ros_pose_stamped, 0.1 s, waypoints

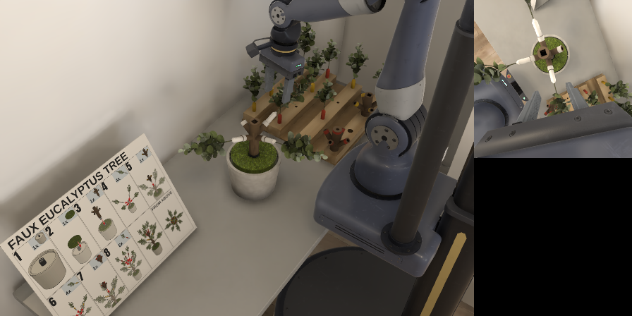R 372 18 300, 1 10 -99, 98 -21 -1, 53. Base. Camera -218 965 1173, 43 -56 -71, -80 -60 -1
pose: {position: {x: 0.3718, y: 0.0179, z: 0.3000}, orientation: {x: -0.777, y: -0.627, z: -0.035, w: 0.037}}
gripper: {position: 0.0526}
base: {forward: 0.0000, left: 0.0000, turn_left: 0.000}

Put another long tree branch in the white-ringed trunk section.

pose: {position: {x: 0.3717, y: 0.0217, z: 0.2818}, orientation: {x: -0.776, y: -0.628, z: -0.041, w: 0.049}}
gripper: {position: 0.0306}
base: {forward: 0.0005, left: -0.0008, turn_left: 0.001}
